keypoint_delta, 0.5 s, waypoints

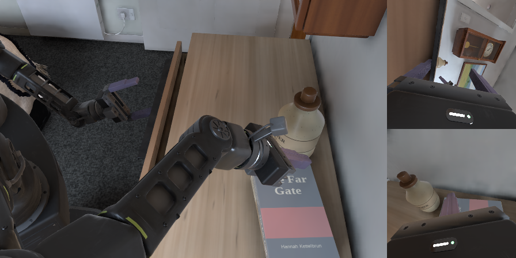R 217 553 413, 77 57 28, 34 0 -94, 0. L -153 692 767, 90 -43 -11, -42 -91 5, 110. Camera 944, -1 74 67, 100 1 0

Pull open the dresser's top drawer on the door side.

R532511520496506501498506492 L404495512493494501501490500
